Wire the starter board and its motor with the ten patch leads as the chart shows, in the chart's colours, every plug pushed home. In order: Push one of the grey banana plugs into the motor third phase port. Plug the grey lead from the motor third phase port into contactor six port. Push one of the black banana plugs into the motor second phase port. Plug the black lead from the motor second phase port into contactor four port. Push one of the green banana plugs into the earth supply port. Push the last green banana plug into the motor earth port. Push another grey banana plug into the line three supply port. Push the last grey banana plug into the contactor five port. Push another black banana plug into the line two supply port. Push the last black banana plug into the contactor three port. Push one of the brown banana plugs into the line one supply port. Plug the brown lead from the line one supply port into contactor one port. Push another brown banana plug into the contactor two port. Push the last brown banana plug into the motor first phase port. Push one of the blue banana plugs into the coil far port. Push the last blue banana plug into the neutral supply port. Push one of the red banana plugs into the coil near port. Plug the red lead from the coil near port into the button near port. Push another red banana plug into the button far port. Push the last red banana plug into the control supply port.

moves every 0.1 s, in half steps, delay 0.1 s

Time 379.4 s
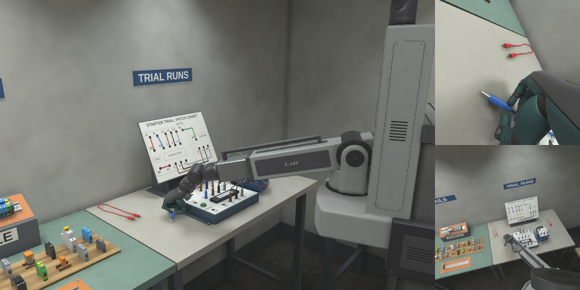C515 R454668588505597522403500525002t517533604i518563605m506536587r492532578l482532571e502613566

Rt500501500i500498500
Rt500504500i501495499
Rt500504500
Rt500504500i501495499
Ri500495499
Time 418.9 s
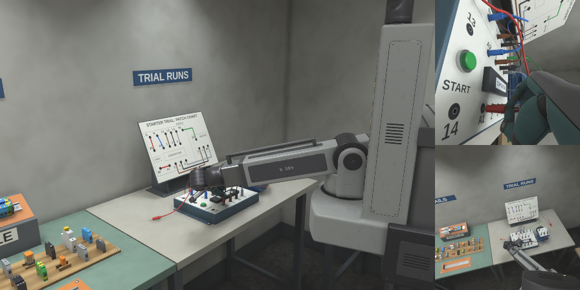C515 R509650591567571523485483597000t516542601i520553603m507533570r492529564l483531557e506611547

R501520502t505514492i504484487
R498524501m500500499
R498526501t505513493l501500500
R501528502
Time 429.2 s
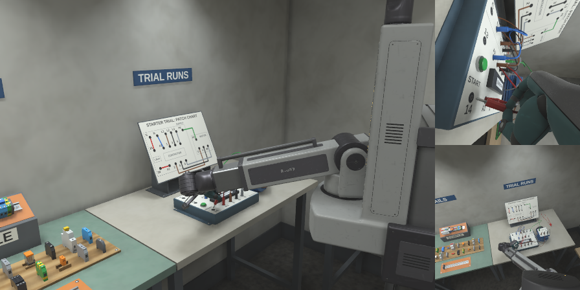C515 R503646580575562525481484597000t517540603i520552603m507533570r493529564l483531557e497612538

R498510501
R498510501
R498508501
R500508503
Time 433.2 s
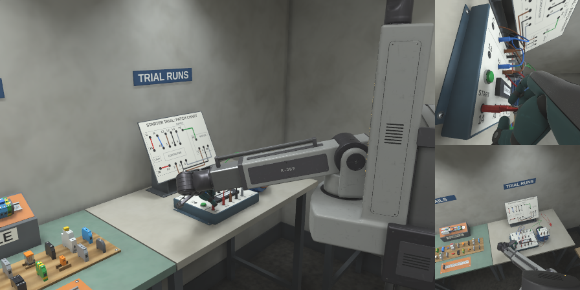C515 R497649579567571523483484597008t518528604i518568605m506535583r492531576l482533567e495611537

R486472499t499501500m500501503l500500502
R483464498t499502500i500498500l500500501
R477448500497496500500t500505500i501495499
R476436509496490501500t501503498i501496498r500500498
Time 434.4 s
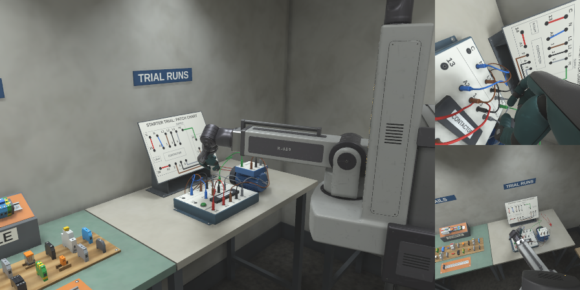C515 R496626610544583534427512567001t517533604i519562604m506536587r492532578l481532571e516582563

R550490603472440507500
R556490598474442506500
R559490592474442506500
R558490587474442506500
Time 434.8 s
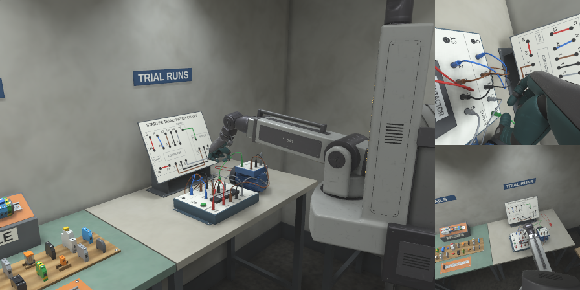C515 R506624631527591531405519526001t518533604i519563604m506536587r491532578l481532571e535575590

R555488584472442507500
R551486585473444504500
R543482588481460502500
R535480585490478500500
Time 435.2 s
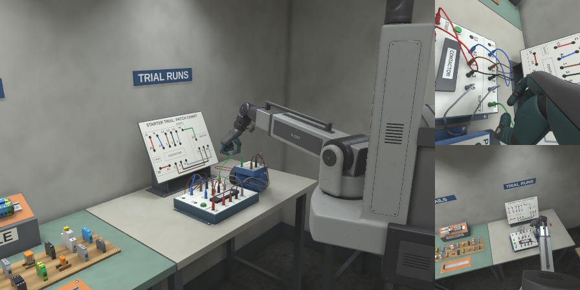C515 R517622647513597522402517486001t518533604i519563604m506536587r491532578l481532571e549572622

R520488553494490499500
hold
hold
hold
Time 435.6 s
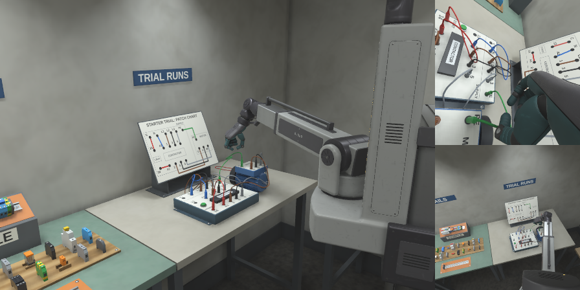C515 R522619658511598518404515475001t518533604i519563604m506536587r491532578l481532571e552569637

hold
R498500501
R497500500
hold
hold
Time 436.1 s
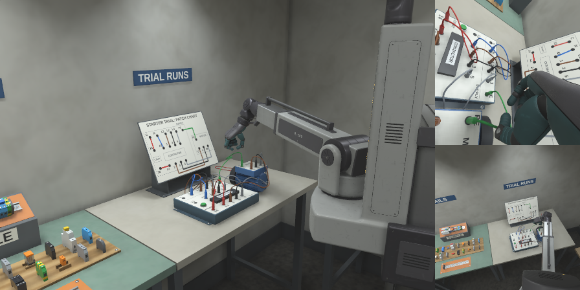C515 R522619658511598518404515475001t518533604i519563604m506536587r491532578l481532571e552569637

hold
B500497500
B502486500
B505472500
B507458500
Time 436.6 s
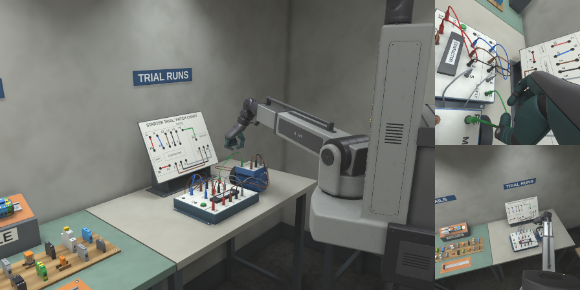C515 R522619659511598518404516475001t518533604i519563604m506536587r491532578l481532571e553569639

B508448500
B509443500
B509443500
B508447500
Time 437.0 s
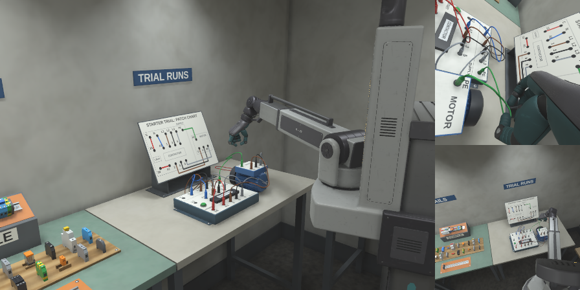C515 R527619677511598518404515475001t518533604i519563604m506536587r491532578l481532571e559569660

B507455500
B505466500
B503480500
hold
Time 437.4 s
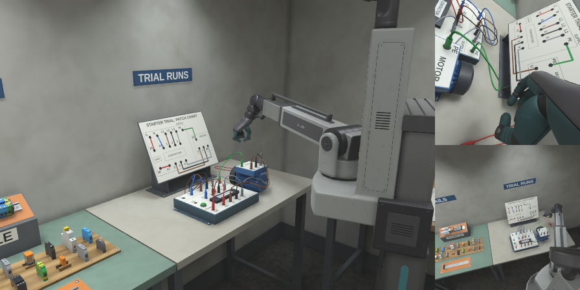C515 R534619700511598518404515475001t518533604i519563604m506536587r491532578l481532571e564569678

hold
hold
hold
hold
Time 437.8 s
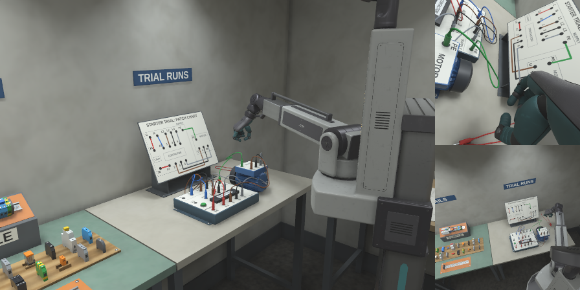C515 R534619701511598518404515475001t518533604i519563604m506536587r491532578l481532571e565569680

hold
hold
R504534525497494500500
R512570550493486501500
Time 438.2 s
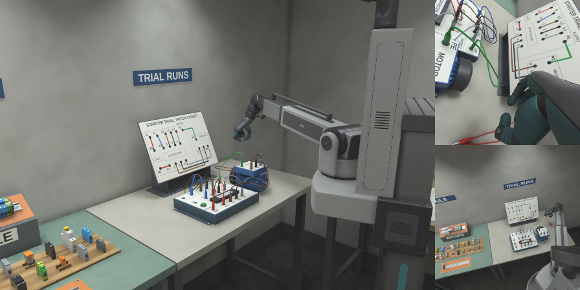C515 R534619701511598518404515475001t518533604i519563604m506536587r491532578l481532571e565569680

R516592567486472501500
R519600572481460502500
R519604575480456504500
R518602570480456504500
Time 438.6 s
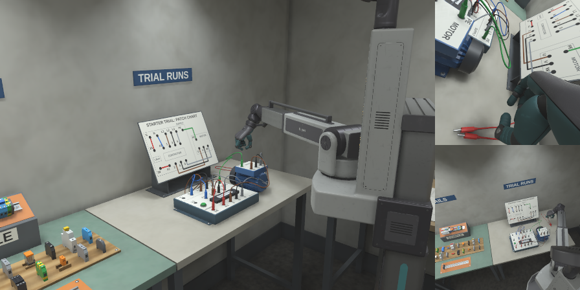C515 R538637714507599510411511456001t518533604i519563604m506536587r491532578l481532571e566585701

R515594557481460502500
R511584542486468501500
R506572526490482500500
R502558512497492500500
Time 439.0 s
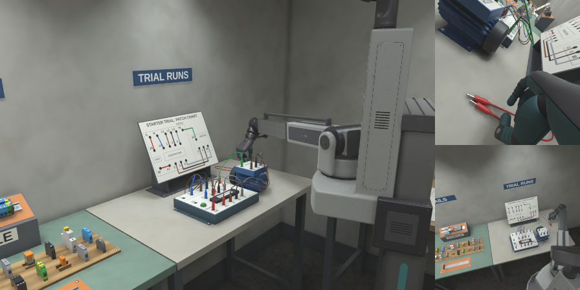C515 R541658726504600498428501431001t518533604i519563604m506536587r491532578l481532571e565606725

R500534503500498500500
hold
hold
hold
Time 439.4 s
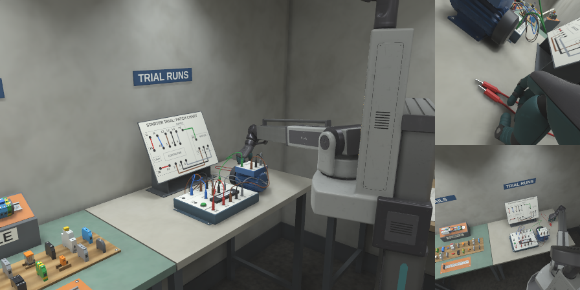C515 R542666728504600496430500428001t518533604i519563604m506536587r491532578l481532571e564613728

hold
R496502488
R493504475500502500500
R493510475502504499500
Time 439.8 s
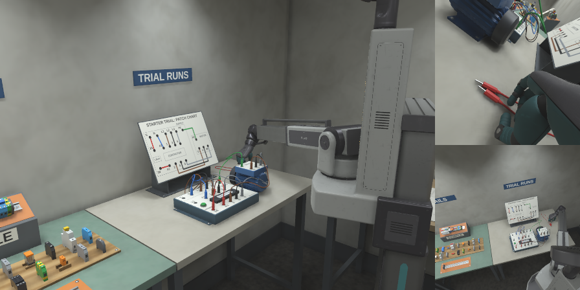C515 R541666727504600496430500428001t518533604i519563604m506536587r491532578l481532571e564613727

R493516482
R495518491
R497518497
R499520498
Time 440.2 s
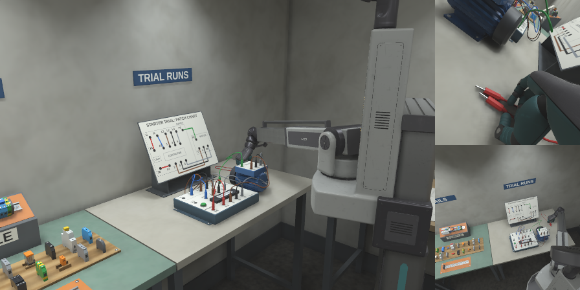C515 R540669723504600497429501430001t518533604i519563604m506536587r491532578l481532571e563616723

R499518498
R497510500i499500500
R498508501t500502501i499499501
Rt500505501i500497501
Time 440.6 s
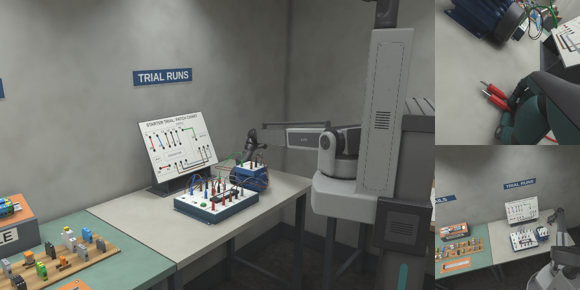C515 R540672722504600497429501430001t518533603i519562603m506536587r491532578l481532571e563618723

R498508501i500497501
R498508501500500500500i501496500
Ri501496500
Rt500501500
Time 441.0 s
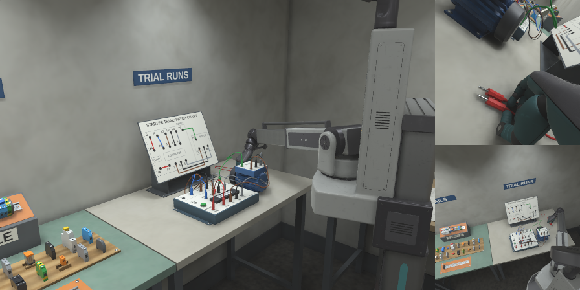C515 R540672722504600497429500430000t518538604i519560604m506536587r491532578l481532571e563618723

Rt500501501i500496500
Rt500502501i500496500
Rt500503501i500500501
hold
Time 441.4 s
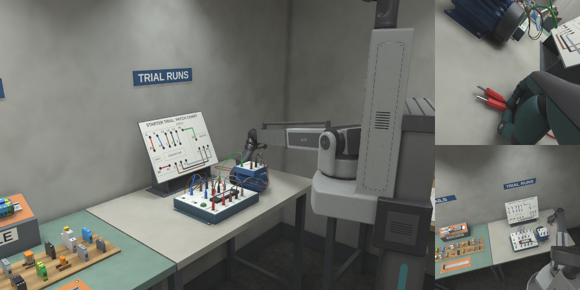C515 R540672723504600497429500430000t518539603i520556603m506536587r491532578l481532571e563618723

Rt500503500
hold
hold
hold
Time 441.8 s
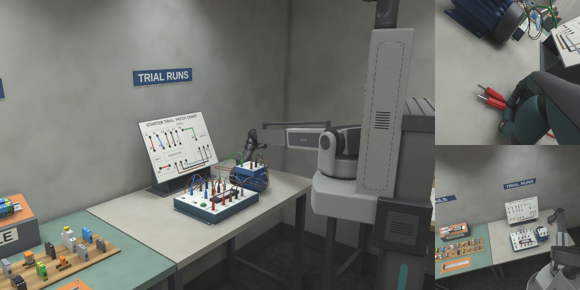C515 R540672723504600497429500430000t518541604i520556603m506536587r491532578l481532571e564618723

hold
hold
Rt500502500
Rt500500501
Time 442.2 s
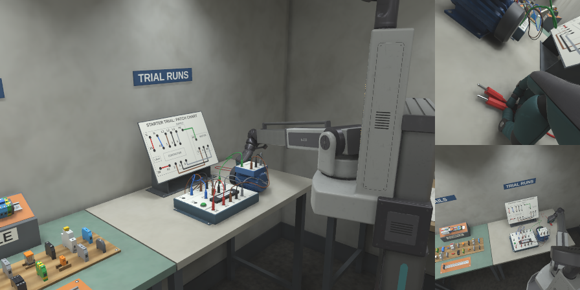C515 R540672723504600497429500430000t518542604i520557603m506536587r491532578l481532571e564618723

Rt500499499i500498499m500500499r500500499l501500499
Rt500502498i500495498m500499496r500499496l502500497
Rt501504497i501494497m500498496l502499496
R498500501m500498496r500499496l502499496
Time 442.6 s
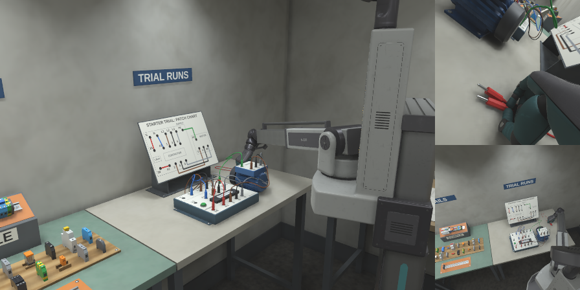C515 R540672722504600496429500430000t518541603i519555602m506535585r491531577l482532569e563618723

R498494501m500498496r500499496l502499496
R500484500m500498496r500499496l502500496
R499476498t500503498i500497498m500499496r500499496l501500496
R499472498t500502499i500498499m500499496r500499496l501500497
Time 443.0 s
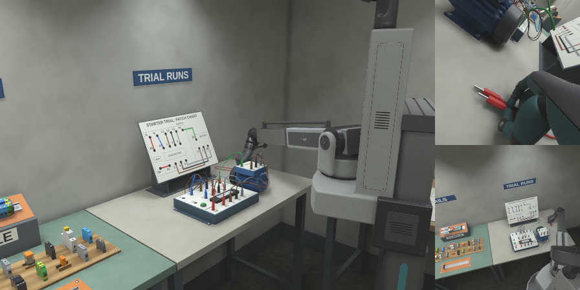C515 R540670723504600497429500430000t518541603i520554602m506533580r491530573l483531563e564617723

R497474500r500499496l500500498
R498482501m500500497r500500496
Rl500500501
Rm500501499
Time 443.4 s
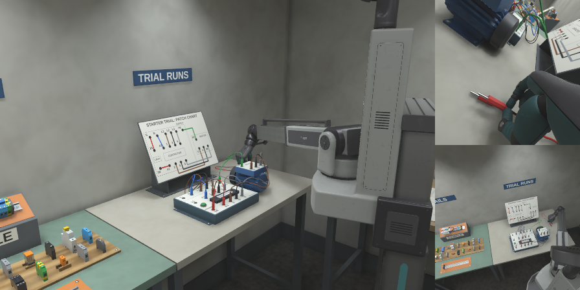C515 R540665723504600497429500430000t518541603i520555603m506533576r491529569l483531560e563612723

Rr500500499
hold
R498500501m500500501
R500500503
R501500504
R499498506501502502500
R499482506504502502500
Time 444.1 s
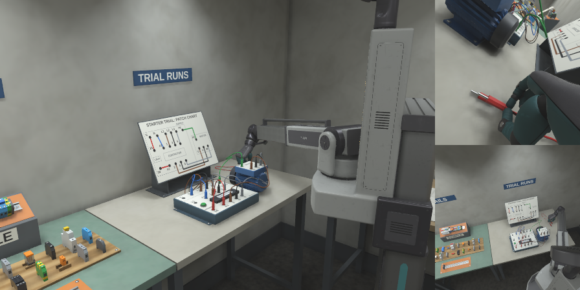C515 R541665723504600497429500430000t518541603i520555603m506533576r492529569l483530561e564612723

R501462504507502502500
R502438506510502502500
R502416506514500504500
R504394505517500505500
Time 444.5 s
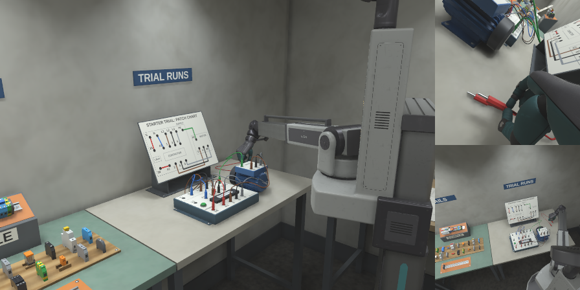C515 R541657725502600501428502431000t518541603i520555603m506533577r492529569l483530561e565604722

R505376503518502506500
R507366505521502506500m500500499
R507364505522502508500t500503498i500497498m500500498r500500497l501501500
R505364506522502508500t500504498i501496498m500500497r500500496l501501499
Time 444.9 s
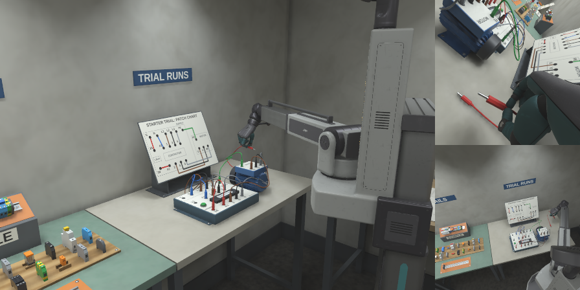C515 R542635726498599513427508432000t518541603i520555603m506533577r492529569l483530561e569581716

R505368503522502508500t500505498m500499496l501500498
R505366503522502508500t500505497i501495497m500499496r500500496l501500498
R506364501521502506500t500506497r500500496
R504364499522502505500
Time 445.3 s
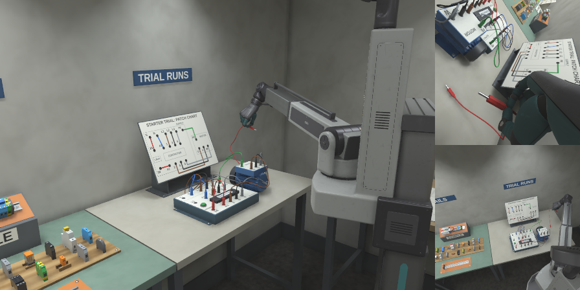C515 R544602728492595532425515435000t518542603i520554603m507532572r492529566l483531558e573555709

R503368497522500505500m500500499
R501366494522500508500
R499364493522500508500
R498364488521500506500
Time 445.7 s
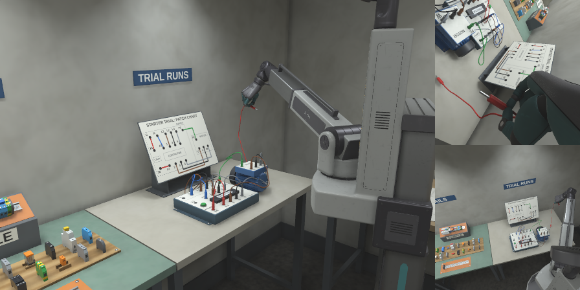C515 R545573727488588546424522439000t518542603i520554603m507532571r492529565l483531557e576531701

R495366484521498506500
R490368478521498506500
R483366473521496506500
R477368465519494508500
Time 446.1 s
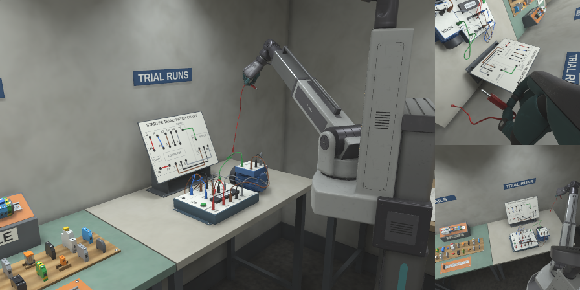C515 R544543724483579559423527442000t518542603i520554603m507532570r492529565l483531557e578508692

R472374459518494506500
R463384451518492506500
R458394444516490507500
R451412437513488507500
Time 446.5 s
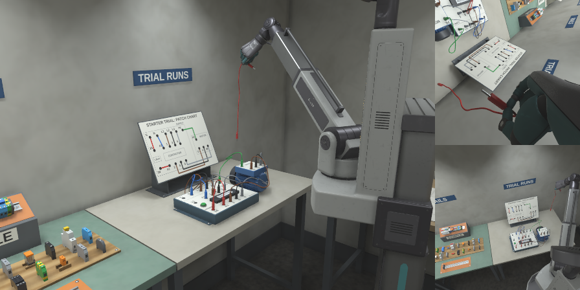C515 R539516715477569569425532443000t518542603i520554603m507532570r492529565l483531557e575486681

R445430432512486506500
R440450425508484504500
R435466419505482503500
R428480414505480503500
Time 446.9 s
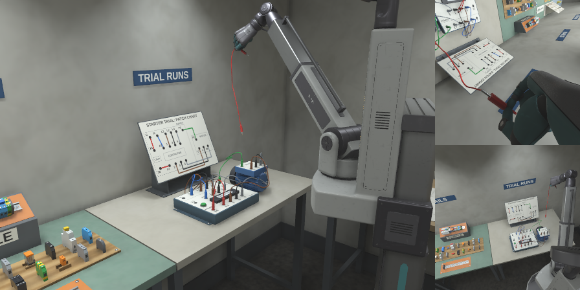C515 R527500700467562572429534438000t518542603i520554603m507532570r492529565l483531557e568475667

R423492408504478502500
R419498403501478502500
R415502401500476503500
R414504400500474503500
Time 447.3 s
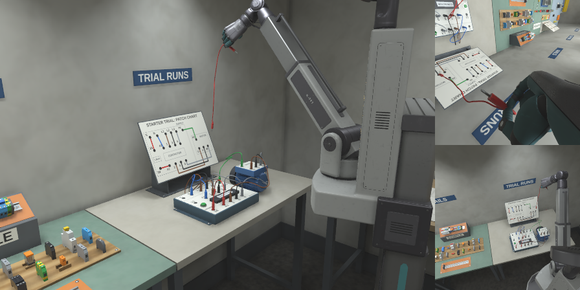C515 R511497680456559568439535429000t518542603i520554603m507532570r492529565l483531557e557473653

R414504400498474501500
R414506400499474498500
R413506398499474498500
R413506398497474500500
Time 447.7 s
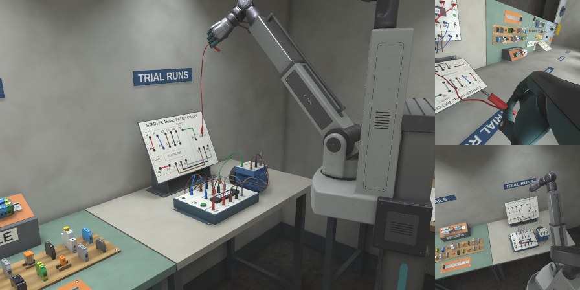C515 R493497657444559559452535419000t518542603i520554603m507532570r492529565l483531557e543474639

R414506400496474498500
R415508401495474497500
R417510400495474497500
R420514400496476495500
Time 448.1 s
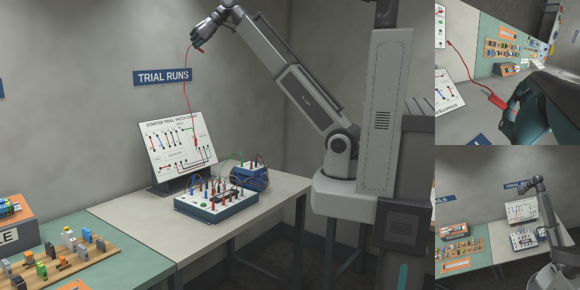C515 R474498635436561547469535412000t518542603i520554603m507532570r492529565l483531557e527474627

R422516401496476495500
R426524403496478495500
R433532408495480494500
R438544411495480491500
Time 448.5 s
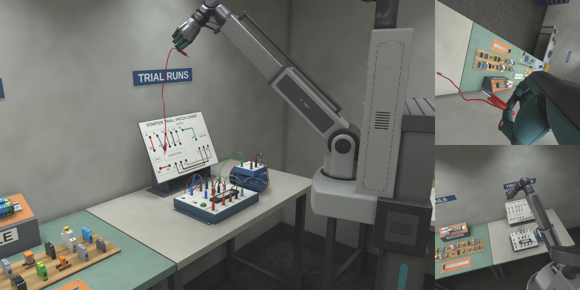C515 R458502612431564534485534407000t518542603i520554603m507532570r492529565l483531557e510476613

R443556417495482491500
R450572425494484489500
R457586431494486487500
R464600439496486485500
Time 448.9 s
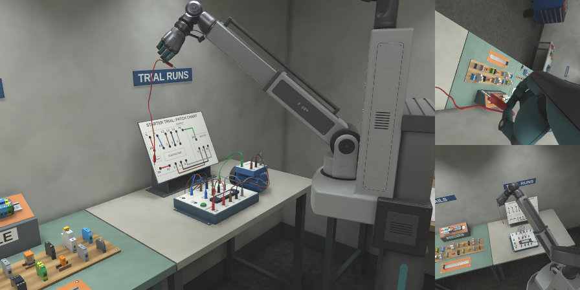C515 R446514593432570523500532405000t518542603i520554603m507532570r492529565l483531557e495484602

R470608447495488484500
R476618455495490484500
R483622460496492483500
R488610469496494483500
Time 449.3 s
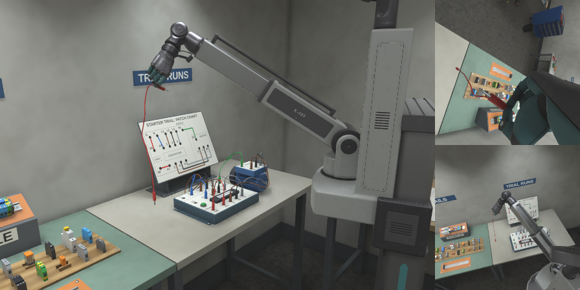C515 R439538580439578516512528405000t518542603i520554603m507532570r492529565l483531557e484502594

R490592475496496485500
R496570483497496490500
R498550488497498493500
R501526494499498496500t500504497i501496497m500500499
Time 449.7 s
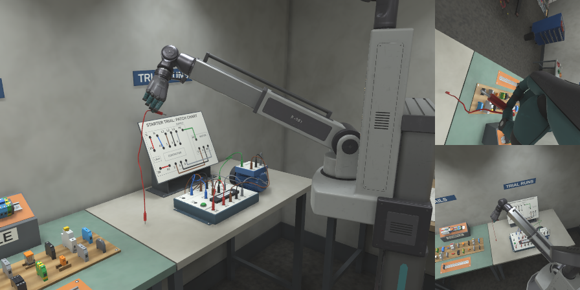C515 R437559574447584512518525405000t518542603i520554603m507532570r492529565l483531557e478519589

R503506497t500502499i501498499m501500500
Rt500501499m500500503r499500500l501500502
R501498502i500498499m500501504r500500501l501500504
Rm500501504r500500502
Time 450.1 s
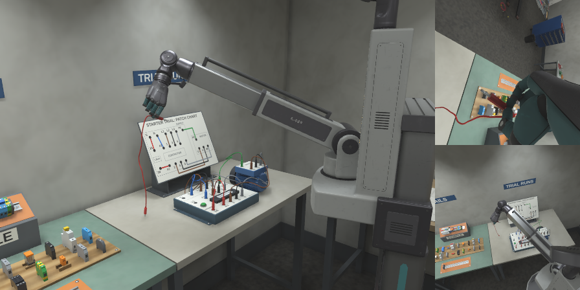C515 R437562572449585511519524405000t518542603i520555603m507532571r492529565l483531557e477522588

Rm500501503l500500504
Rr499500501
Rm500500502
hold
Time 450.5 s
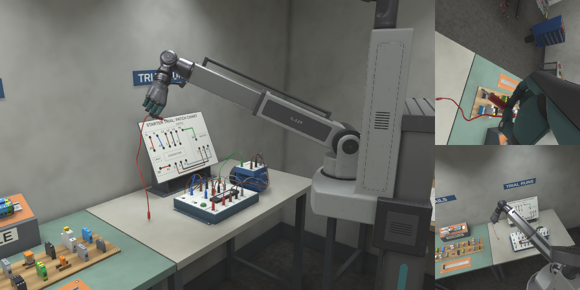C515 R437562572449585511519524405000t518541603i519555603m507533575r492529568l483531561e477522588

hold
R501498504
R502498506
hold
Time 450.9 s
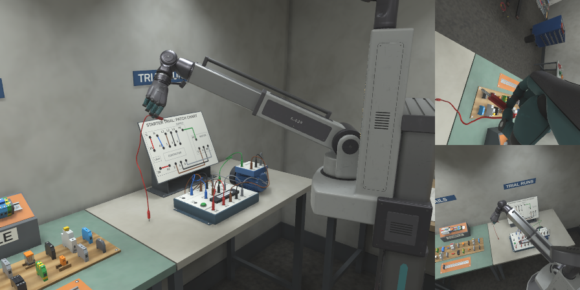C515 R437562572449585511519524405000t518541603i519555603m507533576r492529569l482531561e477522588

hold
hold
hold
hold
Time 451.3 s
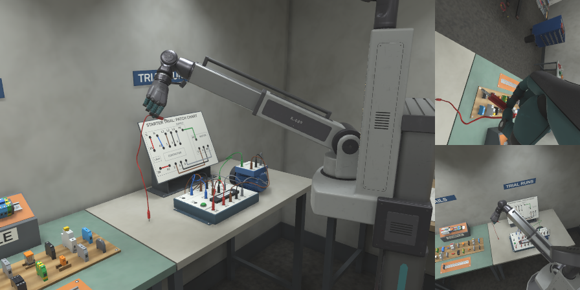C515 R438562572449585511519524405000t518541603i519555603m507533576r492529569l482531561e477522589

hold
hold
R513484513500502500500
R526472523501506502500
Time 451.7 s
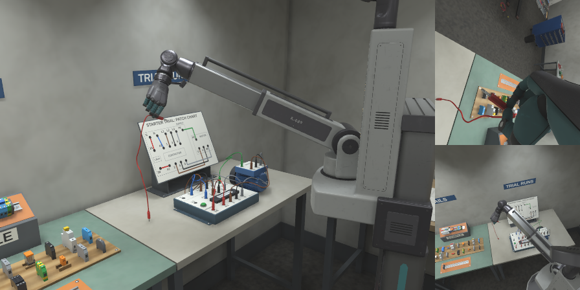C515 R438562572449585511519524405000t518541603i519555603m507533576r492529569l482531561e477522589

R547490536502522506500
R561520546506538511500
R565536548509552514500
R561542543511558514500t500503499i501497498m500500499r500500498
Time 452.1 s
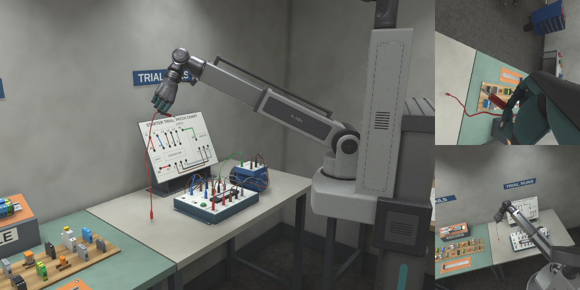C515 R447561579448583521503527404000t518541603i519555603m507533576r492529569l482531561e491522591

R557546542513562516500t500504498i501496497m500500498r500500497l501500499
R551550541514562517500m500500496r500500496l501500498
R546556538512562518500t500505498i501495497r500500496l501500497
R542562533511562517500t500505497m500500496r500500496
